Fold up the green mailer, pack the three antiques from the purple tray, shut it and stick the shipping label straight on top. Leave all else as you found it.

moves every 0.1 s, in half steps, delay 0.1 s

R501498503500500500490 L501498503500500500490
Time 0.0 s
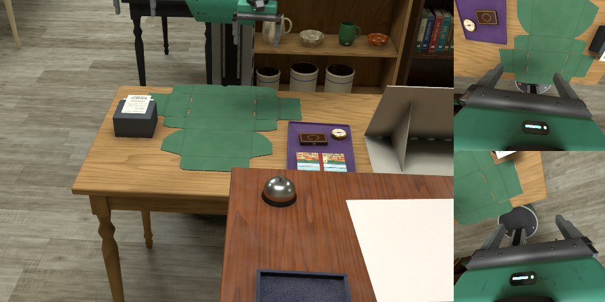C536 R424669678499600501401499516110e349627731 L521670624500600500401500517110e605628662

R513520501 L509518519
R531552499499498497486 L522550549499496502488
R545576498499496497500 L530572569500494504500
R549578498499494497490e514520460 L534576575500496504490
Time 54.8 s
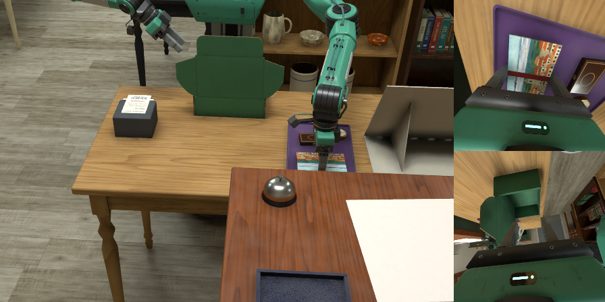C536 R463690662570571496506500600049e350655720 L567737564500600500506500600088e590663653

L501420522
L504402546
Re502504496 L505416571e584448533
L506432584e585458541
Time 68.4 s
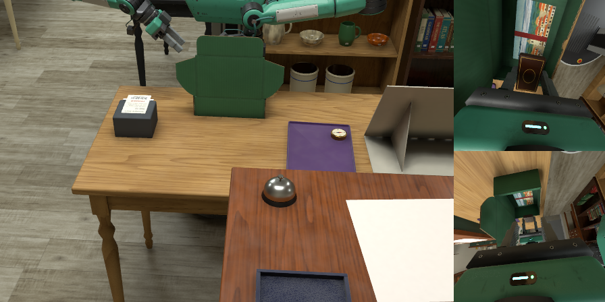C536 R463690662570571496506500600049e350655720 L517714653500600500507500600049e609645661

L412544511
L439572508e430542475
L470586504e458544486
L492576503
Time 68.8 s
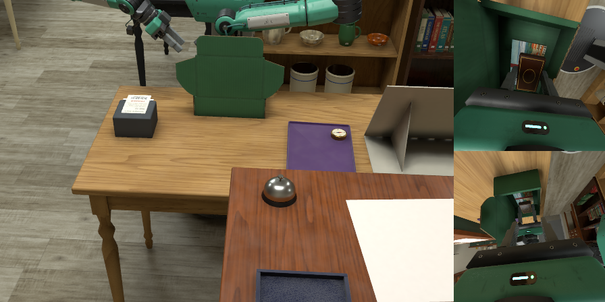C536 R463690662570571496506500600049e350655720 L498722655501600500507500600049e590650652

L501550503499500502505
L503522503
L504506502500500500510
L502500501
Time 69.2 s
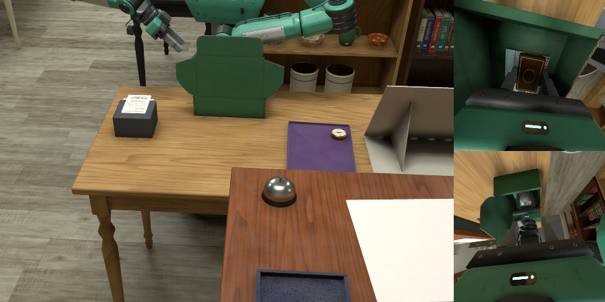C536 R463690662570571496506500600049e350655720 L497734655500600500507500600050e587657652

L502500501
hold
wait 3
L504500502
hold
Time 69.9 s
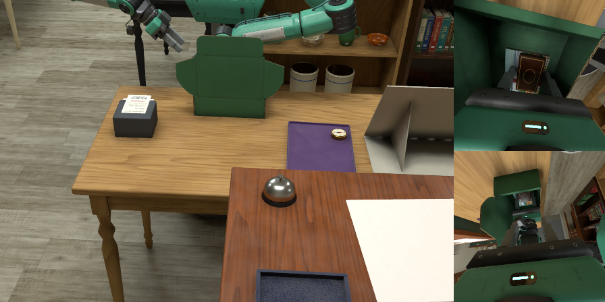C536 R463690662570571496506500600049e350655720 L497735655500600500507500600059e587657652

hold
L502498501
hold
L502490501
L502454501
L502418501
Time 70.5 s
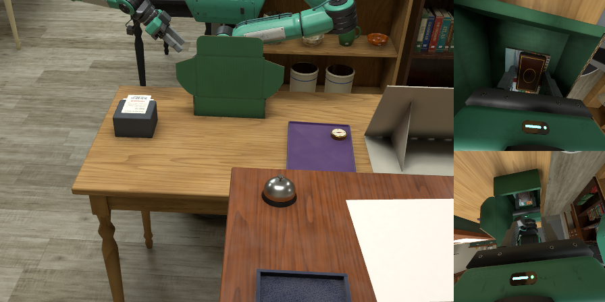C536 R463690662570571496506500600049e350655720 L497734655500600500507500600059e588657652

L511404500
L526418501e528454511
L552444497e553464519
L577466495
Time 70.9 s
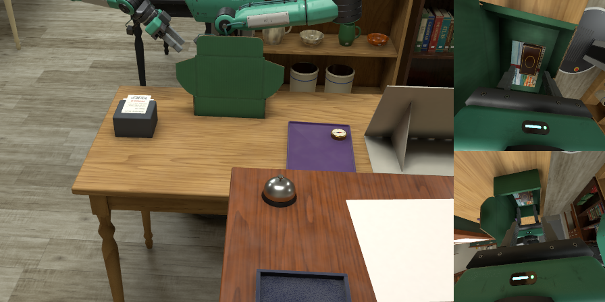C536 R463690662570571496506500600049e350655720 L499717655500600500507500600059e592648653

L595486495
L604494492
L609498492
L609500492e593500562
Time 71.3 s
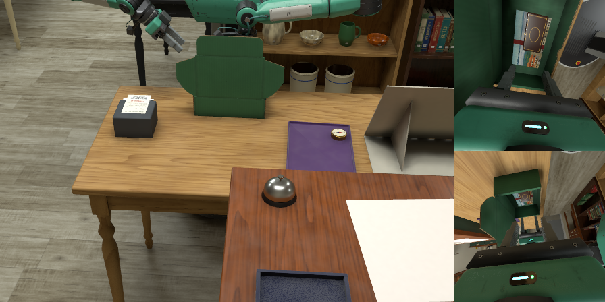C536 R463690662570571496506500600049e350655720 L517713653500600500507500600059e610646661

L608500494
L604498492
L606498493
L606498493
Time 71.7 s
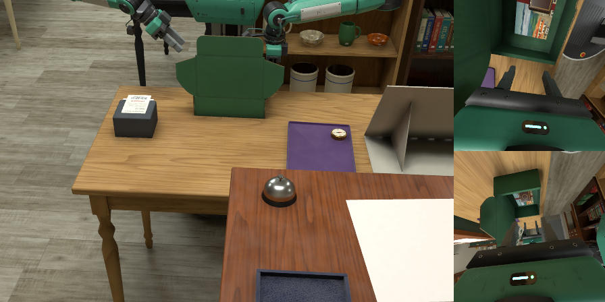C536 R463690662570571496506500600049e350655720 L540713652500600500507500600059e630647676

L603500490e563508575
L600500482499500497503e556506571
L586500464e533504548
L573502445500500500503e516502527
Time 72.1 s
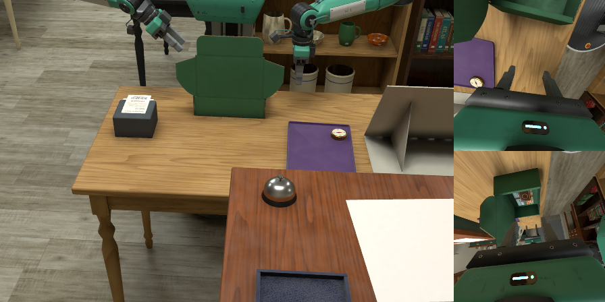C536 R464690662570571496506501600049e350654720 L562713649500600500507500600062e644648692

L556500424500500500500
L548502410498500499503
L541502404
L540502402498500499504
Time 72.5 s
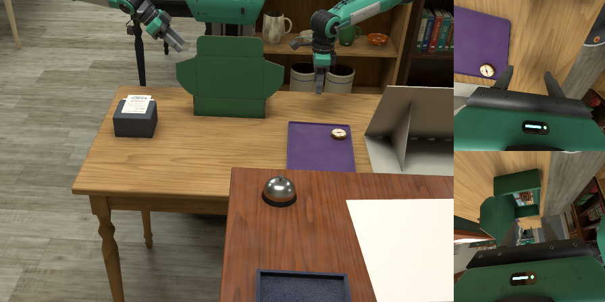C536 R464690662570571496506500600049e350655720 L575714634500600500508500600068e646649695

L540502402
L539504404498500499503
L539504404
L537502409e462496454
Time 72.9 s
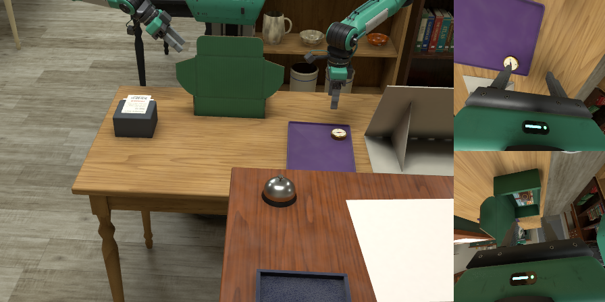C536 R464690662570571496506500600049e350655720 L584715614500600500508500600075e641649688

L521500444
L505496478
hold
hold
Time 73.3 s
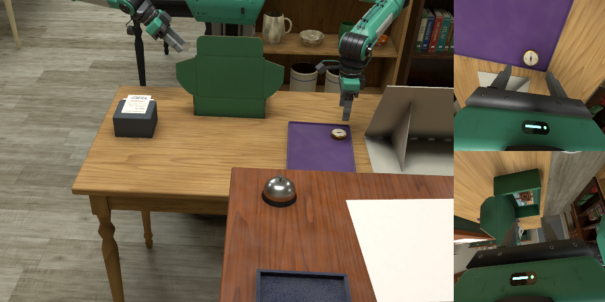C536 R464690662570571496506500600049e350655720 L589716601500600500508500600075e636649682

hold
hold
L497498503
L497498503
hold
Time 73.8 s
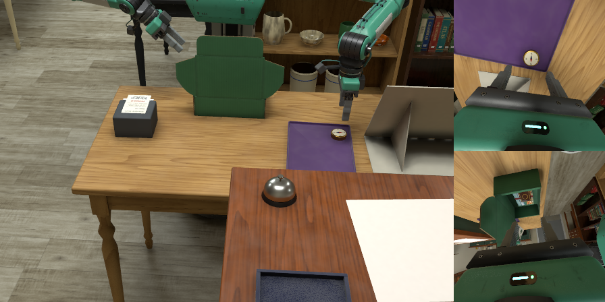C536 R464690662570571496506500600049e350655720 L589715601500600500508500600075e636649682

hold
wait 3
L494534504501500498495
L490572507
L492592507500500500495
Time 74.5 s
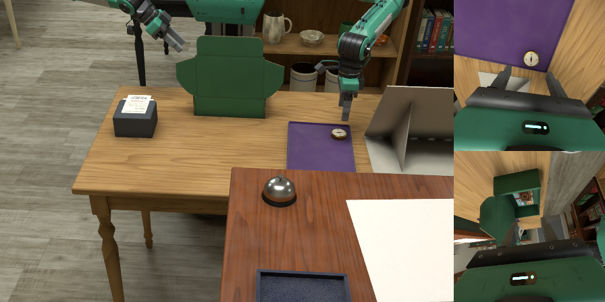C536 R464690662570571496506501600049e350655720 L588718601500600500508500600074e635650681

L496586505
L498564504
L498536504e490510489
L498514504
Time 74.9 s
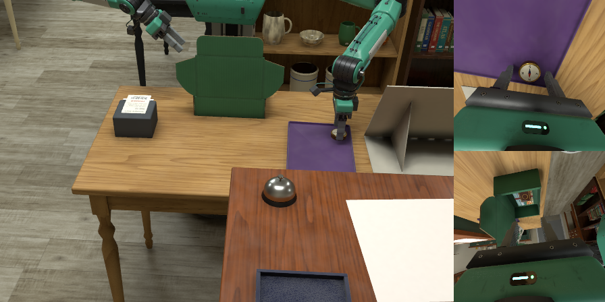C536 R464690662570571496506500600049e350655720 L587735602500600500508500600069e634656680

L499502502
hold
L501498503500500500496
hold
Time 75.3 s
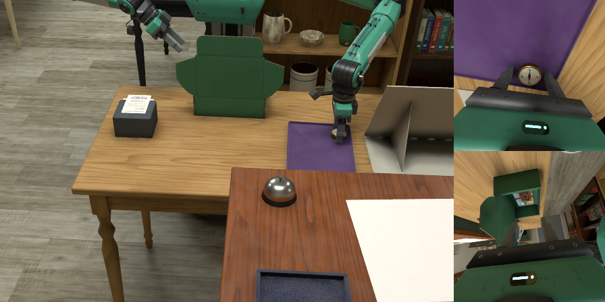C536 R464690662570571496506500600049e350655720 L587738602500600500508500600069e633656679

L499498502500500500496
L499496502500500500496
L499496502500500500496
L499498502500500500496
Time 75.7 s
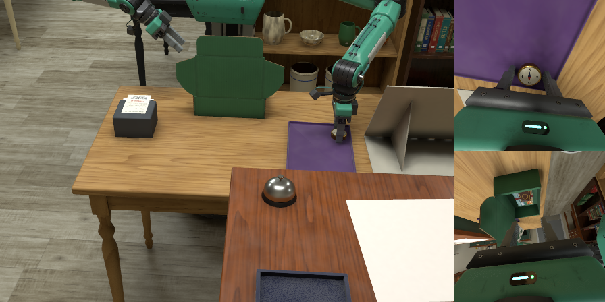C536 R464690662570571496506500600049e350655720 L587738602500600500508500600061e633656679

L499498502500500500496
L499498502500500500496
L499496502500500500496
L499498502500500500497
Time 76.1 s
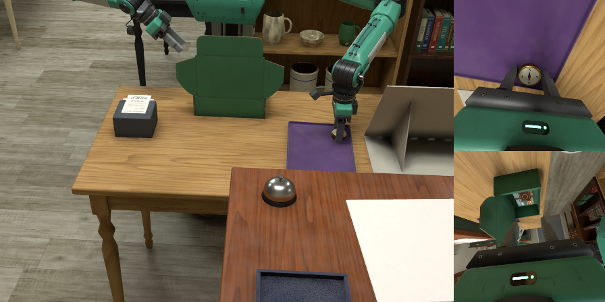C536 R464690662570571496506500600049e350655720 L587738602500600500508500600053e633656679

L499498502500500500496
L499498502500500500496
hold
L499498502500500500496
hold
L499498502498500499505
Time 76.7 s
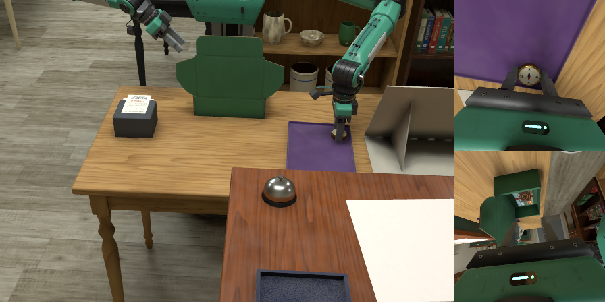C536 R464690662570571496506500600049e350655720 L587737602500600500508500600049e633656679

hold
L499498502500500500500
hold
L501492503500500500490
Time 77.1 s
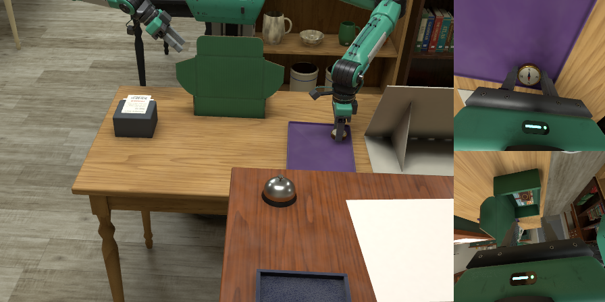C536 R464690662570571496506500600049e350655720 L587737602500600500508500600049e633656679

L500458509
L501422522
L502408545
L501420566e534472542
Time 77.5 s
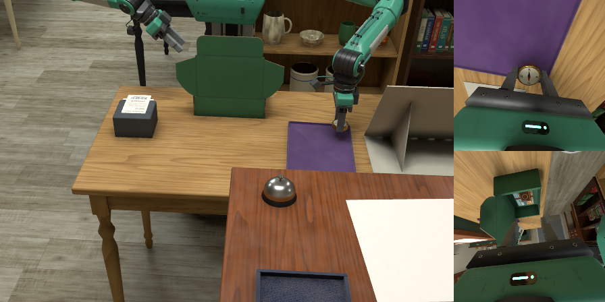C536 R464690662570571496506500600049e350655720 L587727605500600499508501600048e636654682

L493434578
L483450582
L468468586
L455482589
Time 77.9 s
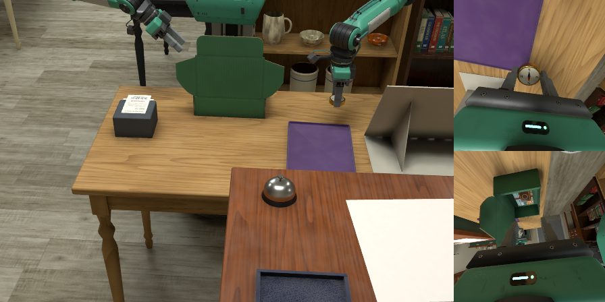C536 R464690662570571496506500600049e350655720 L585715620500600499508501600048e643650692

L445490592
L441494592
L438496588e498496499
L433498580e492492488
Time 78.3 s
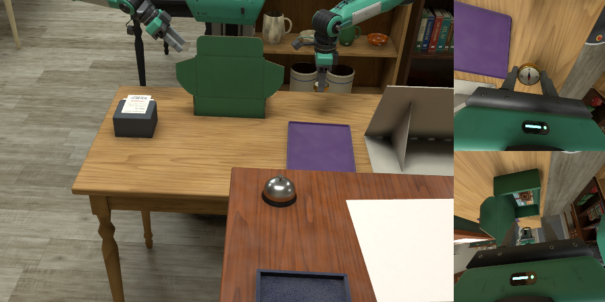C536 R464690662570571496506500600049e350655720 L574713639500600499508501600048e647650697

L422498561e478490466
L411500541
L402500524
L392500515
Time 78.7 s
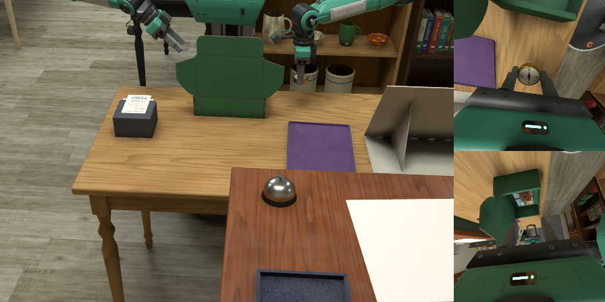C536 R464690662570571496506500600049e350655720 L560713649501600499508501600048e643648691

L391502512
L392502510e416492418
L395502509e411490425
L394504511
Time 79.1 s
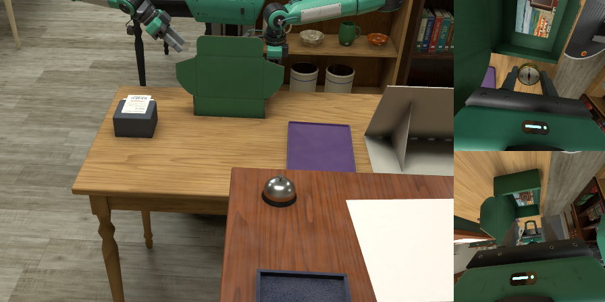C536 R463690662570571496506500600049e350655720 L535714652501600500508500600048e628647674

L403522511
L418544511
L448570509
L473584506e465542480
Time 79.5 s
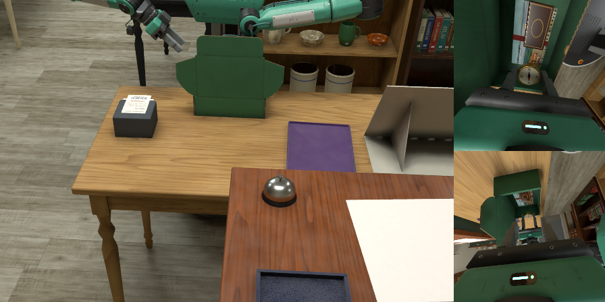C536 R463690662570571496506500600049e350655720 L518719653501600500508500600048e609648661

L493572501
L501550503499500502505
L501524503
L502506501500500500510
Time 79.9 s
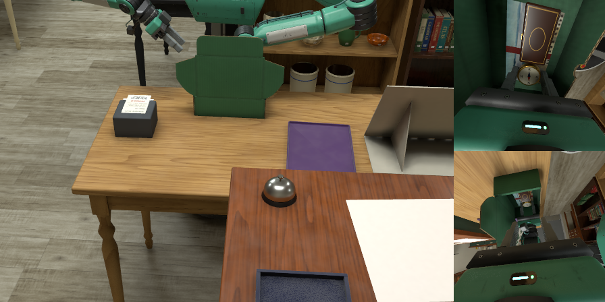C536 R463690662570571496506500600049e350655720 L514734654500600500508500600049e604656658

hold
hold
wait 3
L504498502
hold
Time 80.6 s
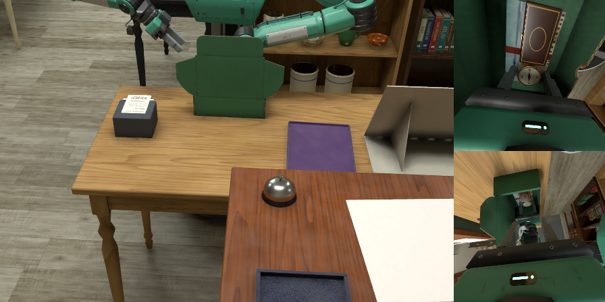C536 R463690662570571496506500600049e350655720 L514735654500600500508500600058e604657658

hold
L501498503
hold
hold
L501452503
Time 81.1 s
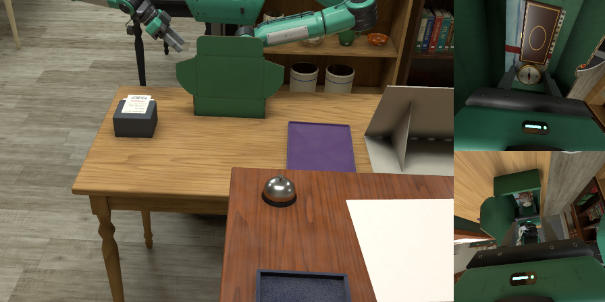C536 R463690662570571496506500600049e350655720 L514735654500600500508500600058e605656658

L502408501
L506390501498500504500e521444512
L513402499501500507500e531454518
L526414496502500521500e561474539
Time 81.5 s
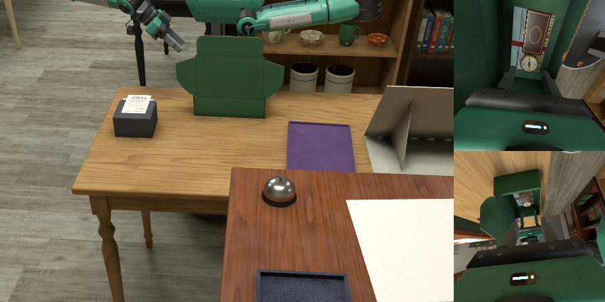C536 R463690662570571496506500600049e350655720 L515720654499600500508500600058e607649660

L537430495503500532497e590498558
L545442494502500538500e601510572
R503492497 L548442491504500539497
R509476475 L548446491504500539500
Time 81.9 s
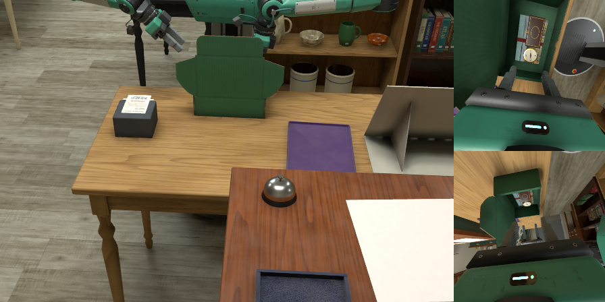C536 R464690662570571496506500600049e350655720 L523703652476597501508501600054e624646671

R515454448 L545446492503500541500
R512458424500500504500 L545448492502500538500
R505474412500502509500 L546446490502500538497
R496490408501504512500e545482439 L544448489502500538500
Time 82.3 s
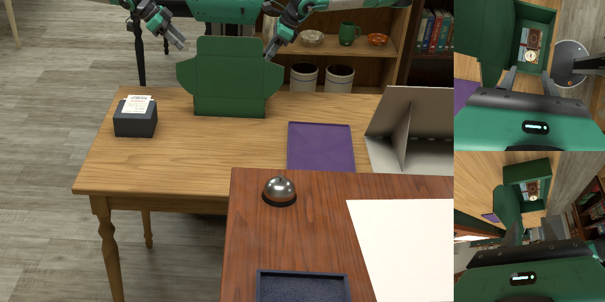C536 R466683650569572496506500600049e354652713 L532692650450587504508500600051e641650689

R492496411501504512500e545482444 L541450483502500538500
R494498445e528486467 L528460462502500525500
Re509500489 L515474439
L499484414501500498500
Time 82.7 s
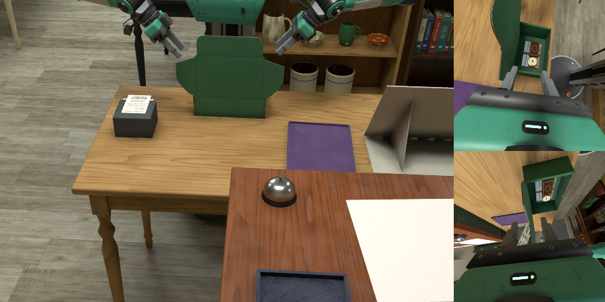C536 R465683635564577496507499600049e362649703 L540683644432574505507500600051e649653701

L494492407500500491500
L494498436500500491500
hold
L500498500
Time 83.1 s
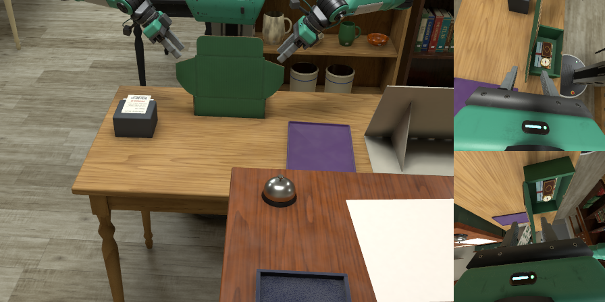C536 R465683635564577495507500600049e362649703 L540682628436576506508499600051e642652690

R500496504 L500498504
hold
hold
L497500501
